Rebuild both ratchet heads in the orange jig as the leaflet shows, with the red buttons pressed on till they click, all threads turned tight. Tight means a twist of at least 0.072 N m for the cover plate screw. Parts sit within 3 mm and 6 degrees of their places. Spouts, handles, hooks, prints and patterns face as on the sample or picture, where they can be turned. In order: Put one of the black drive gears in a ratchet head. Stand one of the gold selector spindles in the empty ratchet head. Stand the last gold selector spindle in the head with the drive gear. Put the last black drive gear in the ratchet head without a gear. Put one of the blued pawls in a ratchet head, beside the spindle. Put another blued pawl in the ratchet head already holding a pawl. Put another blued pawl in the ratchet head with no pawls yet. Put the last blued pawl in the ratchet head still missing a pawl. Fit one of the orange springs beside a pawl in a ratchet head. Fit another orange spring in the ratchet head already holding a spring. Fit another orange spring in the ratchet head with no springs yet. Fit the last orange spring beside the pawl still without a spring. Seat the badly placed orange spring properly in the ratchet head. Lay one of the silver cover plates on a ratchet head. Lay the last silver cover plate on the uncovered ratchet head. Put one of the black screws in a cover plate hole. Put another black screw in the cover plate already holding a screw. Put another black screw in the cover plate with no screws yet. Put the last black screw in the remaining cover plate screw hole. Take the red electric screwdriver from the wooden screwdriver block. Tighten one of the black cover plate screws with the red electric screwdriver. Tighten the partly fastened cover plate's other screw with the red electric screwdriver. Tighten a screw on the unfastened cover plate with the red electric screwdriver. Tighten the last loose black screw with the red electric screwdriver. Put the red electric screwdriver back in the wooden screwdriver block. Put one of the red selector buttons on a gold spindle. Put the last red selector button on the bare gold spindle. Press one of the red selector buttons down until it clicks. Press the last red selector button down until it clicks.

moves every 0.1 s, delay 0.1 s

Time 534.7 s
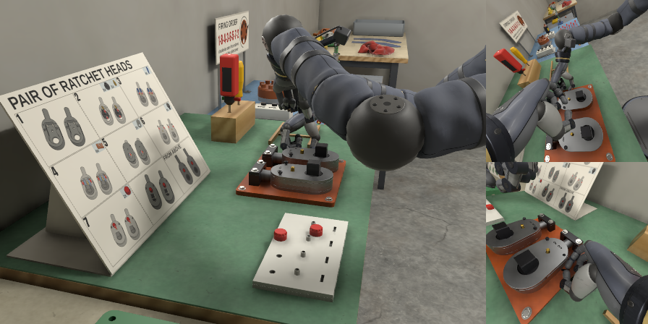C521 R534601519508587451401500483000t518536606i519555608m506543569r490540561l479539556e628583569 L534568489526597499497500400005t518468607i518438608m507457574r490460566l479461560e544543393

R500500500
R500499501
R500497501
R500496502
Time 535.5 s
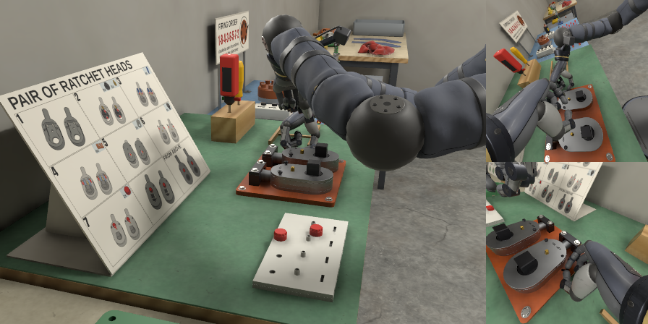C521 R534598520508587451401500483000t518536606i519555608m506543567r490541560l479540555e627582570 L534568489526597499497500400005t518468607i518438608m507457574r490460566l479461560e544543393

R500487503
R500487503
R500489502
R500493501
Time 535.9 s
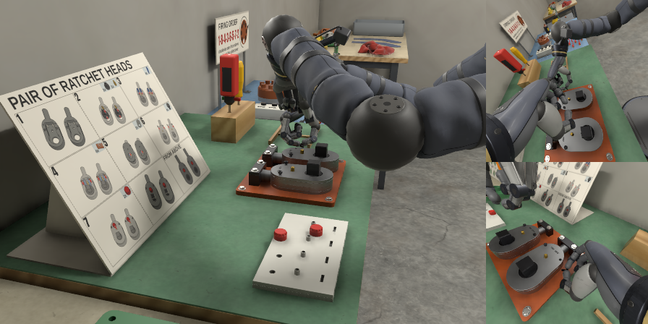C521 R534593521508587451401500483000t518536606i519555608m506543567r490541560l479540555e626580571 L534568489526597499497500400005t518468607i518438608m507457574r490460566l479461560e544543393

R500496501
hold
hold
hold
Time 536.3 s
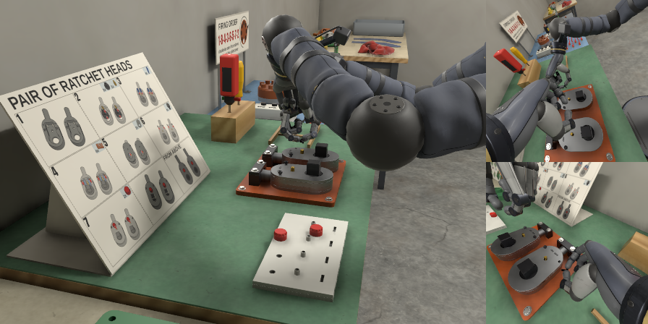C521 R534592522508587451401500483000t518536606i519555608m506543567r490541560l479540555e626579571 L534568489526597499497500400005t518468607i518438608m507457574r490460566l479461560e544543393

R500496500 L499500501500500501500
R500492500 L497500502501500503500
R500490499503498502500 L492500504504498507500
R500491498506497504500 L487501507506497511500
R499493497509495508500 L484502509507496514500
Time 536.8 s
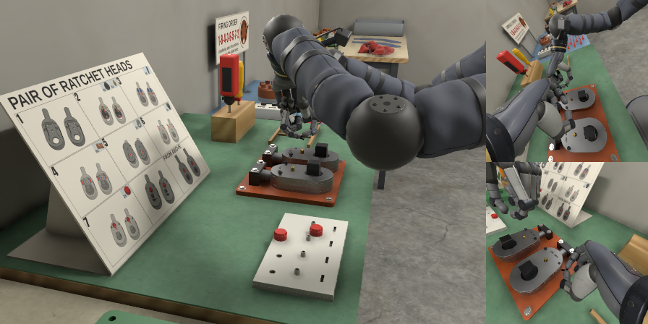C521 R534589522508588453402498481000t518536606i519555608m506543567r490541560l479540555e624578572 L531568490519598503498504400005t518468607i518438608m507457574r490460566l479461560e544544392

R499496496512494510500 L483502510508496515500
R499498496513493511500 L482502511508496516500
R499498495514493511500 L481502511508496516500
R499498495514493511500 L482502511508495516500
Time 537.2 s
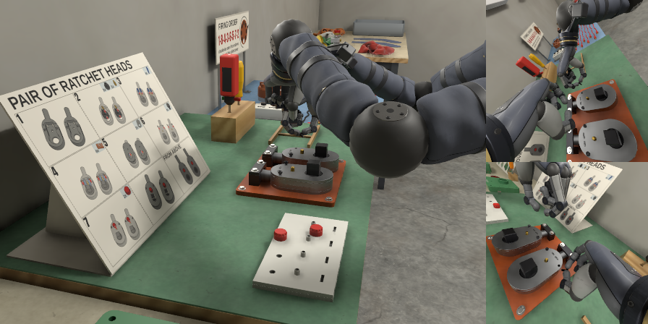C521 R533587521496596473406487470000t518536606i519555608m506543567r490541560l479540555e624577573 L521569496493598516502516401005t518468607i518438608m507457574r490460566l479461560e545546391

R499499495513493511500 L482502511509495516500
R499499496513493511500 L482502511509496516500
R500499496514493511500 L482503511508496516500
R500498496514493511500 L482503511508496516500
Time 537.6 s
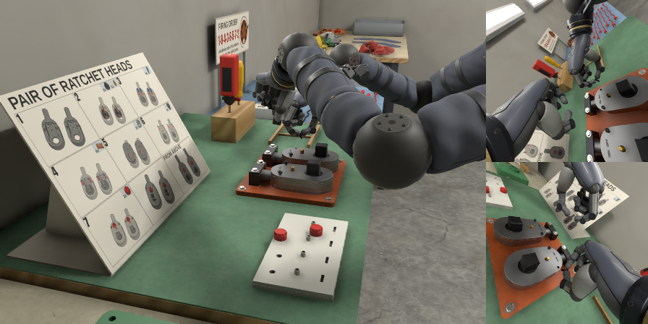C521 R532587520484598489411481458000t518536606i519555608m506543567r490541560l479540555e624576573 L514570501472592526503528404005t518468607i518438608m507457574r490460566l479461560e546550390

R500499496513492511500 L483504510508496515500e503511501
R499500496513492511500 L485504509507496514500
R499500496514493511500 L487506508506497512500
R499500496514493511500 L486510508506497512500
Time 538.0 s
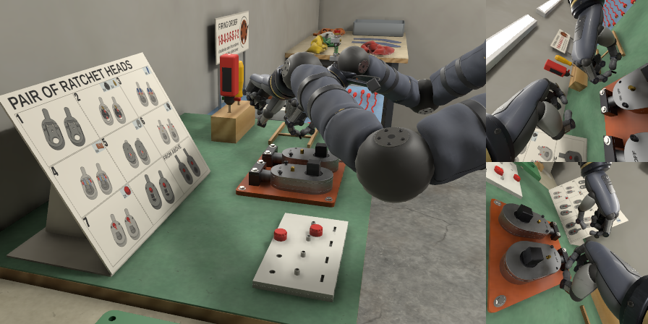C521 R531587519468595506420477444000t518536606i519555608m506543567r490541560l479540555e625576574 L506571505451581533502539408005t518468607i518438608m507457574r490460566l479461560e548556391

R500500496513493511500 L484513508507496514500
R500501496513493511500 L485515509507496514500
R500500496513493511500 L487514509506497513500
R499500497514493511500 L490510505504498509500
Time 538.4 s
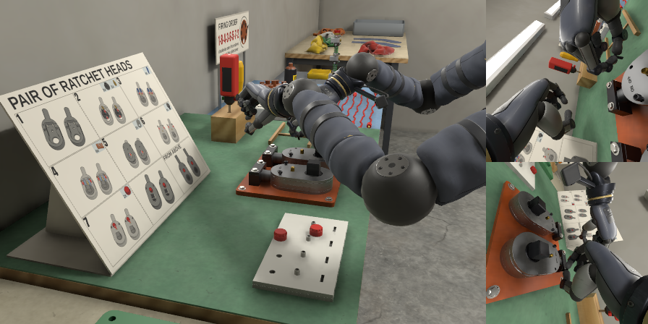C521 R530586517450584522432477430000t518536606i519555608m506543567r490541560l479540555e626576574 L498577509434565538497548412005t518468607i518438608m507457574r490460566l479461560e552567395

R499501497513493511500 L495505502503498505500
R500501497511494509500 L498501501
R500501497509495507500
R500502499506497505500
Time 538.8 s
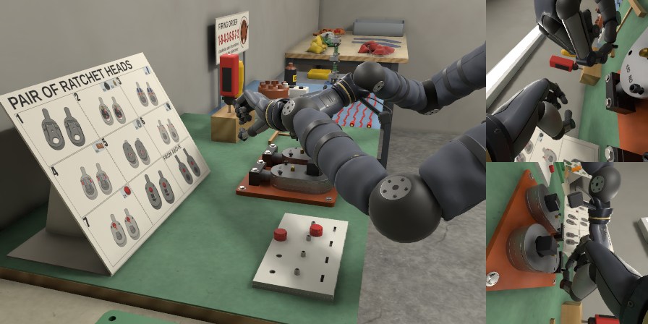C521 R529586516436571530442482421000t518536606i519555608m506543567r490541560l479540555e628577575 L496578510431561538497550414005t518468607i518438608m507457574r490460566l479461560e554571396

R500504500
R500504499
R500504499500500500500
R500503500
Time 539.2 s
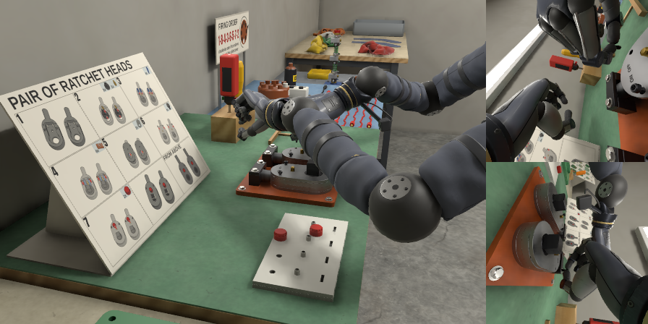C521 R529588516435569531443482420000t518536606i519555608m506543567r490541560l479540555e629578574 L496578510431561538497550414005t518468607i518438608m507457574r490460566l479461560e554571396

hold
hold
hold
R500501500
R500502499500500501500
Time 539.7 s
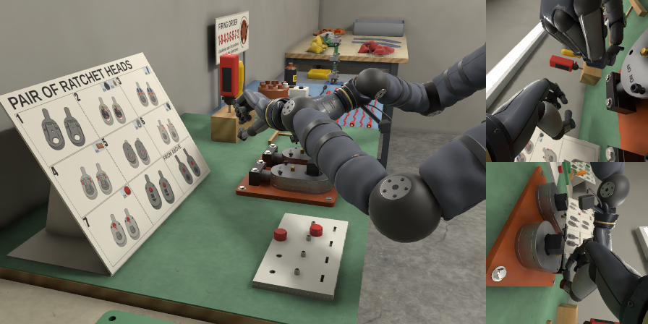C521 R529588516435569531443482420000t518536606i519555608m506543567r490541560l479540555e629578574 L496578510431561538497550414005t518468607i518438608m507457574r490460566l479461560e554571396

R500503499500500502500
R500504498499500503500
R500503499499500503500
hold
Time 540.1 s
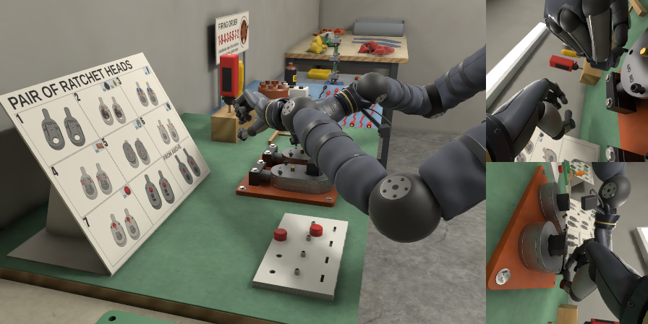C521 R529590516432567530444480420000t518536606i519555608m506543567r490541560l479540555e631580574 L496578510431561538497550414005t518468607i518438608m507457574r490460566l479461560e554571396

R500501500
hold
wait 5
R500501500
R500502500
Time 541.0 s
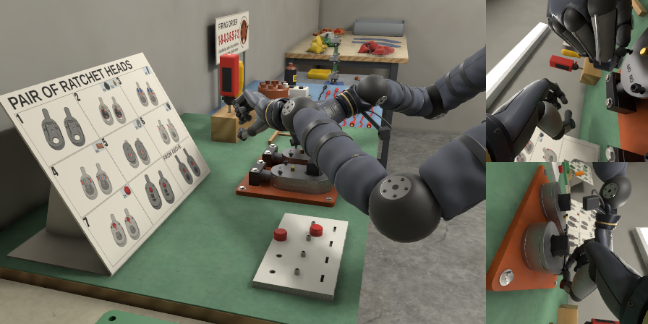C521 R529590516432567530444480420000t518536606i519555608m506543567r490541560l479540555e631580574 L496578510431561538497550414005t518468607i518438608m507457574r490460566l479461560e554571396

R500502500
R500502500
R500503500
hold
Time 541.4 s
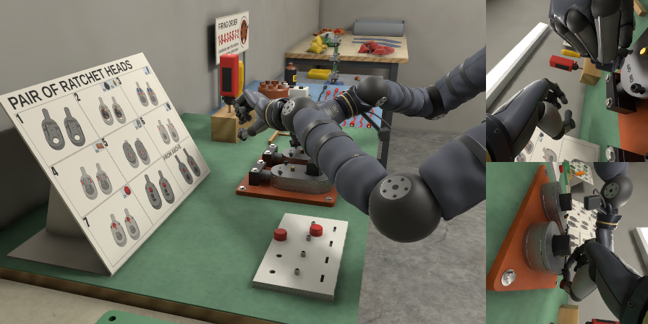C521 R529591516432567530444480420000t518536606i519555608m506543567r490541560l479540555e632580573 L496578510431561538497550414005t518468607i518438608m507457574r490460566l479461560e554571396

R500502500
hold
hold
hold
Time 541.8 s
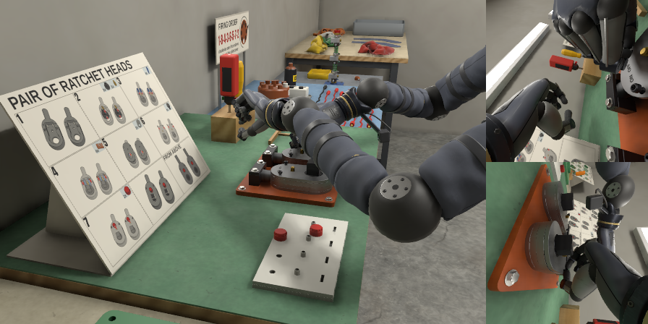C521 R529591516432567530444480420000t517536606i519555608m506543567r490541560l479540555e632580573 L496578510431561538497550414005t518468607i518438608m507457574r490460566l479461560e554571396

Rt500501500i500499499
Rt501500500i500499500
Rt500498500i500502500
Rt500497500i500503500
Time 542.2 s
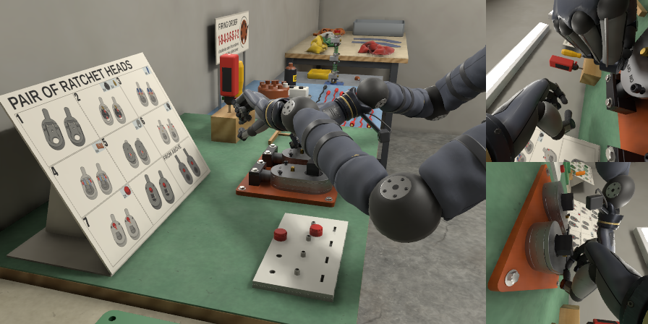C521 R529591516432567530444480420000t517535606i519555608m506543567r490541560l479540555e632580573 L496578510431561538497550414005t518468607i518438608m507457574r490460566l479461560e554571396

Rt500495501i499505500
Rt500495501i499506500m500500502r500500501l500500501
Rt500495501r500500502l500499502
Rt501496501m500501504l500499504
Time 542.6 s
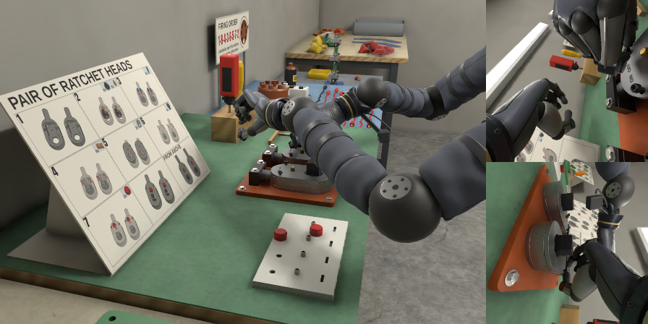C521 R529591516432567530444480420006t517531606i518561608m506543568r491541561l479540555e632580573 L496578510431561538497550414005t518468607i518438608m507457574r490460566l479461560e554571396

Rr500500502
Rt500502500m500500502r500500502
Rm500500502l500500501
Rm500500502r499500502l500500501
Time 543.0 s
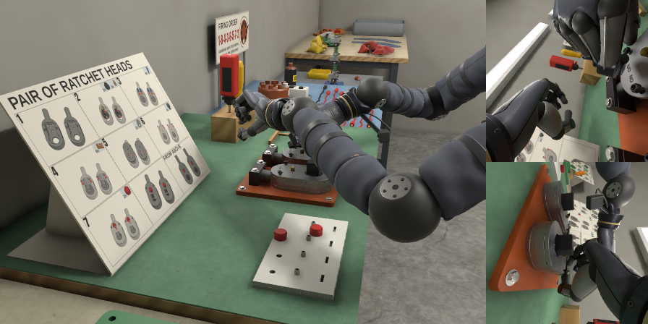C521 R529592516432567530444480420009t517530607i518563608m506544572r491541564l479539559e632580573 L496578510431561538497550414005t518468607i518438608m507457574r490460566l479461560e554571396

Rm500500502
Rm500500502r500500502
Rr500499501
R500498500
R501497500
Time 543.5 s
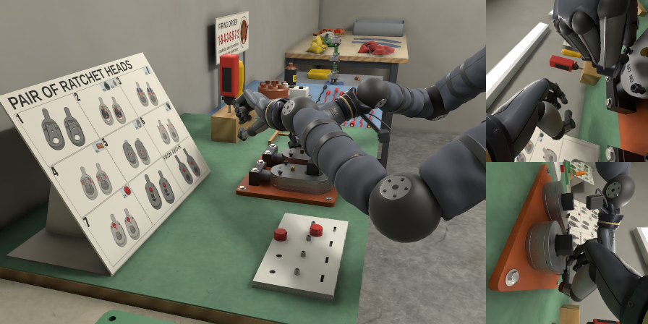C521 R529591516432567530444480420008t517531607i518563608m506544574r490540566l478539559e632580573 L496578510431561538497550414005t518468607i518438608m507457574r490460566l479461560e554571396

R501494500
R500492500
R500488500
R500483500
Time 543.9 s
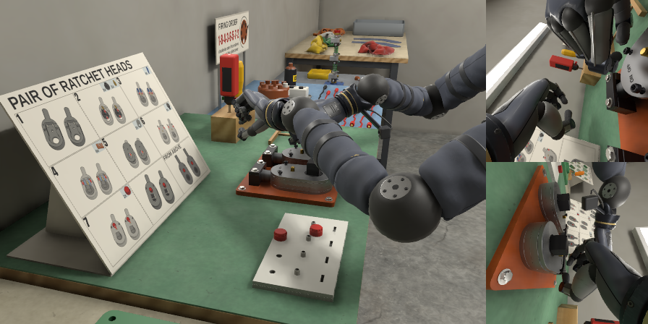C521 R529588516432567530444480420007t517531607i518563608m506544574r490540566l478539559e631579574 L496578510431561538497550414005t518468607i518438608m507457574r490460566l479461560e554571396

R500482499
R500485499
R500490499
R500495500
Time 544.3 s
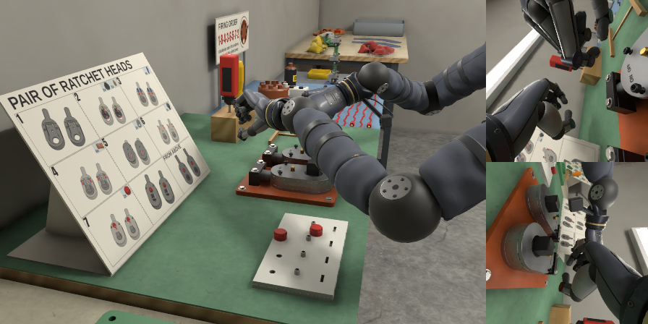C521 R529582516432567530444480420007t517531607i518563608m506544574r490540566l478539559e628577575 L496578510431561538497550414005t518468607i518438608m507457574r490460566l479461560e554571396

hold
hold
hold
R500498500
R500496500
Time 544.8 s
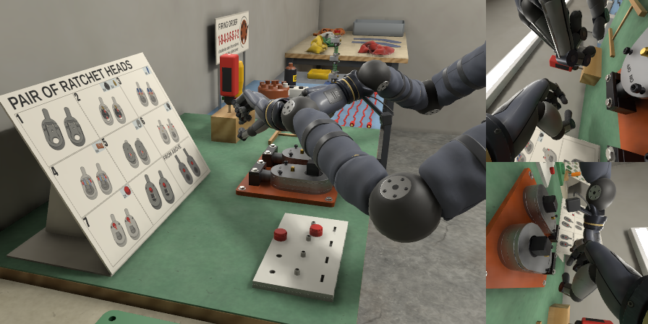C521 R529581516432567530444480420007t517531607i518563608m506544574r490540566l478539559e628577575 L496578510431561538497550414005t518468607i518438608m507457574r490460566l479461560e554571396

R500489500
R500481500
R500475500
R500472500
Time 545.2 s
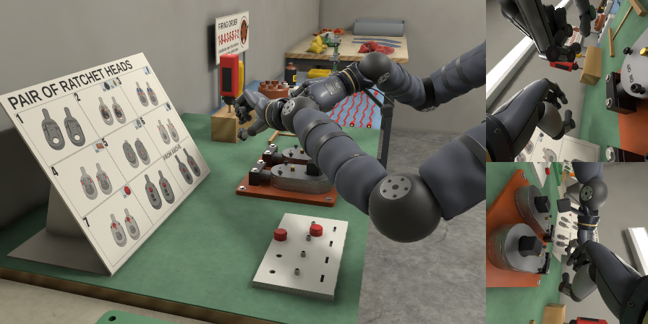C521 R529574516432567530444480420007t517531607i518563608m506544574r490540566l478539559e625574576 L496578510431561538497550414005t518468607i518438608m507457574r490460566l479461560e554571396

R500473499
R500478499
R500486500
R500493501
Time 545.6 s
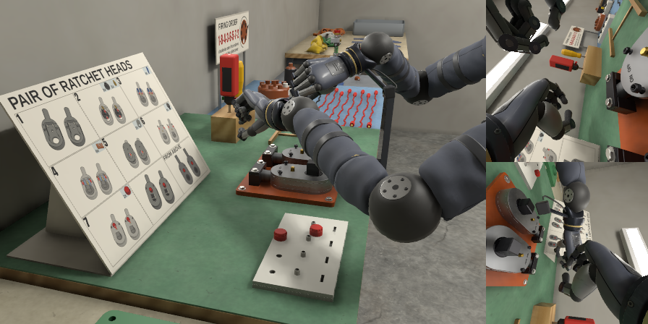C521 R529565516432567530444480420007t517531607i518563608m506544574r490540566l478539559e620570576 L496578510431561538497550414005t518468607i518438608m507457574r490460566l479461560e554571396

R500497500
hold
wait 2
Rt501500501i500501502
Rt501493509i499510511m499501512r500499505l501500501
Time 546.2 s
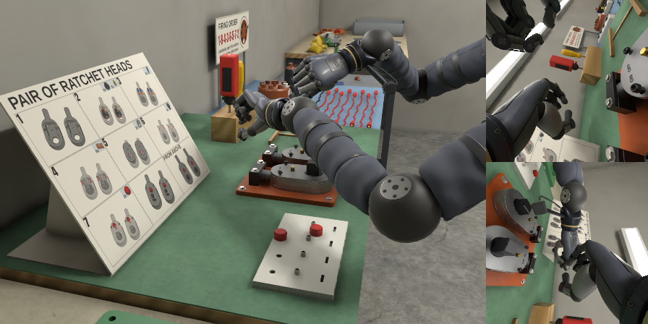C521 R529564516432567530444480420008t518531607i518564610m506544575r490540566l478539559e620569576 L496578510431561538497550414005t518468607i518438608m507457574r490460566l479461560e554571396

Rt501478517i498525517m498510532r499502527l501498514
Rt498465515i501536513m497539547r497529551l499510538
Rt500466507i503528505m498559537r498557549l494542547
Rt498478500i505516499m500552518r499557528l492562529
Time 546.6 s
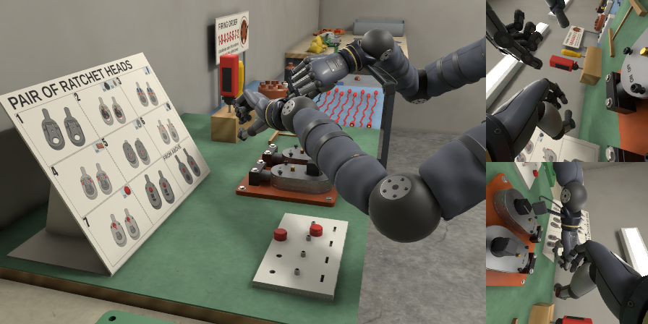C521 R529564516432567530444480420076t517498625i518599626m503578623r488564617l478549599e620569576 L496578510431561538497550414005t518468607i518438608m507457574r490460566l479461560e554571396

Rt498490499i503506499m501525502r500539505l494551506
Rt498496499i502503499m500509499r500519498l499524494
Rl500511495
Rm500503500
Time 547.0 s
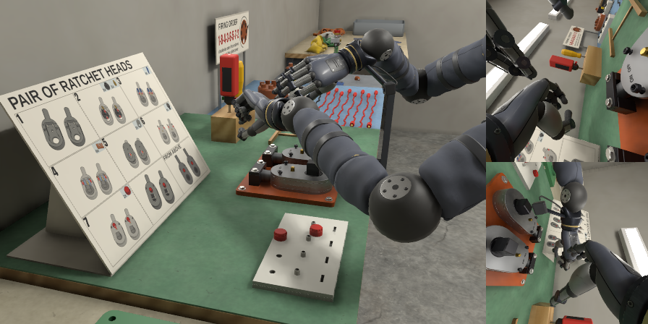C521 R529564516432567530444480420096t515488623i521605624m504605625r488606622l472600604e620569576 L496578510431561538497550414005t518468607i518438608m507457574r490460566l479461560e554571396

R500499501501500501500t500508501i500488501m500490500r500491500l500496502
R499499504501499502500t500516501i500484501m500488500r500488500 L499499499
R495497511503498504500t500516501i500486500m500488500r500489500 L496498496503498499500
R490495520506497507500t500507500i500496500m500490500r500490500l500495503 L492496491507496498500
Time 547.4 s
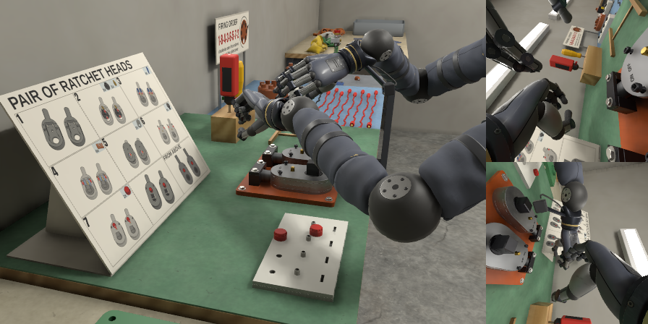C521 R527563519429563531446480418073t515503624i521589625m504593625r488594622l472596606e622569578 L495577509431561539499553415005t518468607i518438608m507457574r490460566l479461560e555571396

R486493528509496510500t500505500i500497500m500495500r500496500l500493503 L491496485511494497500
R484493534510496512500i500499500m501500500r500495500 L492495480513492497500
R482495537511496513500t500507500i500496500m500501500 L497497477514491496500
R482498538511495514500t500501500i500499500m500498500 L503498475515490496500
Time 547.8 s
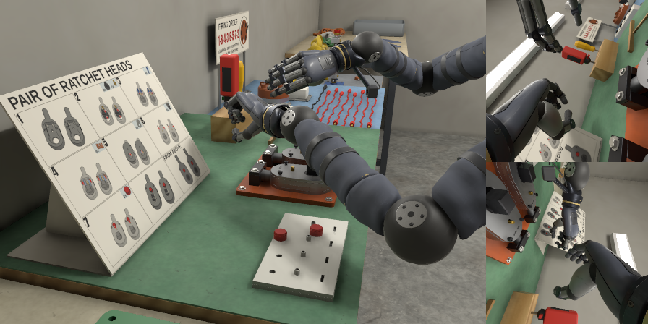C521 R521560532419547535454484413067t515507624i521588625m504591625r488589622l472590609e629564584 L492576502429557542510566426005t518468607i518438608m507457574r490460566l479461560e563582394

R481500538511495514500 L508499473515490496500
R481502538512495513500 L512500472515490496500
R481502538512495513500 L518500470514491496500
R481502538511495514500 L524501468514491496500
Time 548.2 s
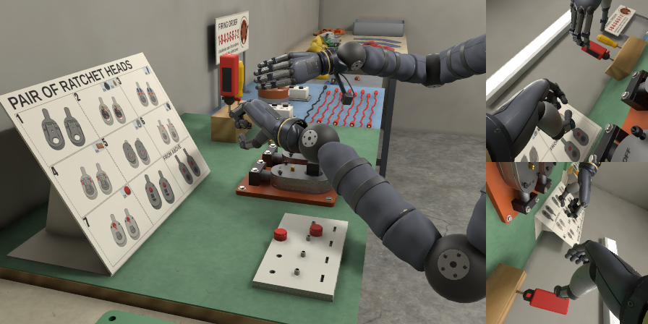C521 R512560548409523534463491407066t515507624i521587625m504588625r488588622l472590609e635559588 L497575489427553544524579444005t518468607i518438608m507457574r490460566l479461560e581597393

R482502536511495513500 L527500469514491497500
R484501534510496512500 L528500472512492497500
R488500526507497509500 L522500479508494498500
R493501515504498505500 L513500489504497499500
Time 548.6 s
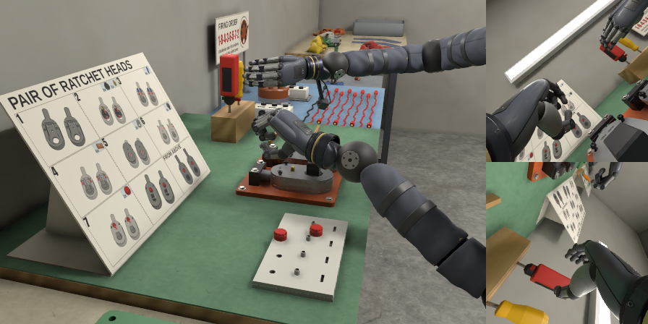C521 R505560562405503530470499405066t515507624i521587625m504588625r488588622l472590609e634549591 L508575477424549544533586461005t518468607i518438608m507457574r490460566l479461560e602606394

R496501506502499503500 L506500496502499500500
R498500502501499501500
hold
hold
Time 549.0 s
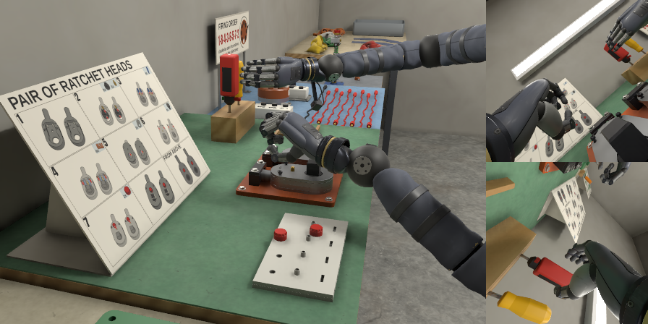C521 R504560564404500529471500404066t515507624i521587625m504588625r488588622l472590609e633547592 L510575476424548544534587463005t518468607i518438608m507457574r490460566l479461560e605607394

hold
hold
R500500499
hold
R500500499
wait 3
L501500499501499499500
L503501497502499497500
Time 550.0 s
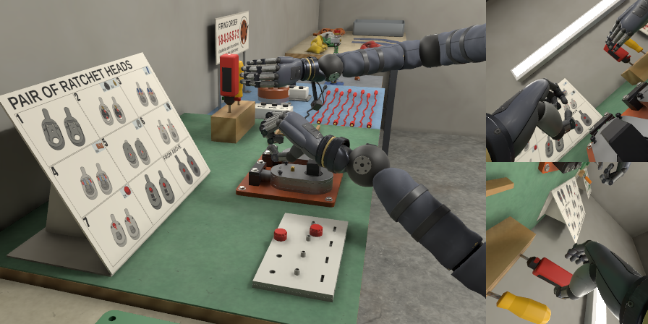C521 R504560564404500529471500404066t515507624i521587625m504588625r488588622l472590609e633547592 L510575476424548544534587463005t518468607i518438608m507457574r490460566l479461560e605607394

L508503492505498493500
L512505488508497490500
L515505485509496488500
L516506484510495486500
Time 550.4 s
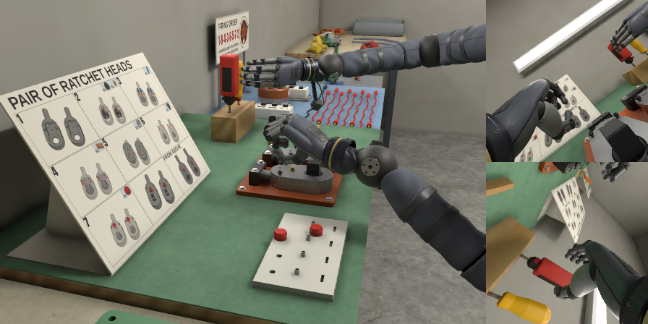C521 R504560564404500529471500404066t515507624i521587625m504588625r488588622l472590609e633547592 L514577472428553546545585472005t518468607i518438608m507457574r490460566l479461560e613609396

L516506483511495486500e526502503
L516507484511495486500e522500496
L515506485510495487500e517499493
L513505486509496489500e513499492
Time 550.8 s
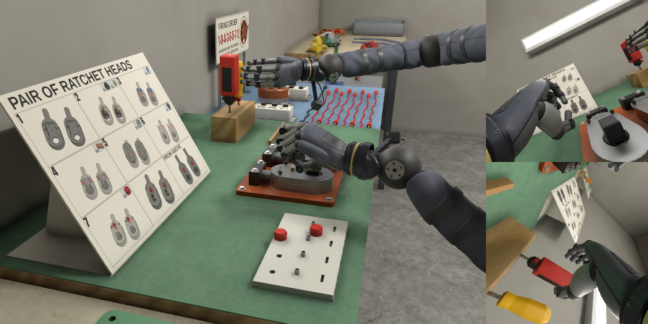C521 R504560564404500529471500404066t515507624i521587625m504588625r488588622l472590609e633547592 L521580465436559550563577489005t518468607i518438608m507457574r490460566l479461560e623609395

L509504491506498492500e507499492
L504502495503499496500e502499494
L501500498501499498500e500499497
hold
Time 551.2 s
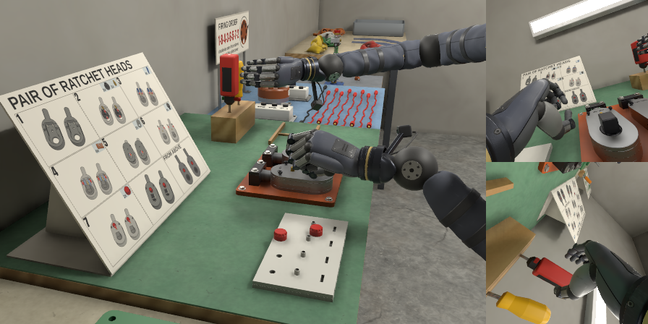C521 R504560564404500529471500404066t515507624i521587625m504588625r488588622l472590609e633547592 L524581462441561553571571498005t518468607i518438608m507457574r490460566l479461560e625609392

hold
hold
R498500500
R495500500500501500500
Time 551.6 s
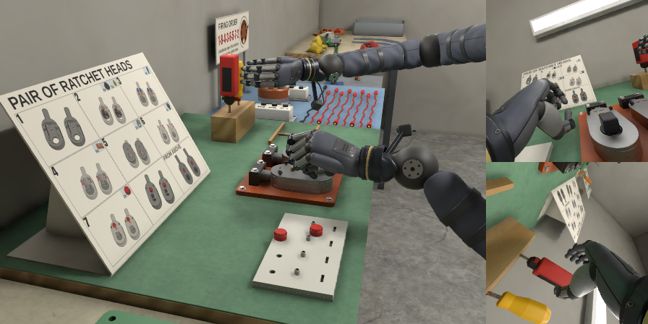C521 R504560564404500529471500404066t515507624i521587625m504588625r488588622l472590609e633547592 L524581462441561552571570498005t518468607i518438608m507457574r490460566l479461560e625609392

R490499502
R484500505
R480499507
R478500507
